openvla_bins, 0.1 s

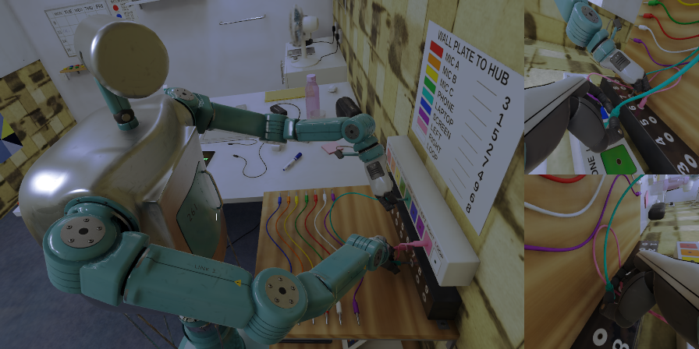R 368 246 829, 74 60 30, 7 -52 85, 2, tips 18 34 107, 19 57 108, 7 45 63. L 354 72 820, 63 58 52, 8 -71 70, 2, tips 18 -35 106, 20 -58 108, 7 -45 63. Base. Camera 778, -15 -78 -60

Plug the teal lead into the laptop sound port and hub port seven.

129 128 128 128 128 128 0 128 128 128 128 128 128 128 128 128 129 128 128 128 128 128 1 128 128 128 128 128 128 128 128 128 128 128 128
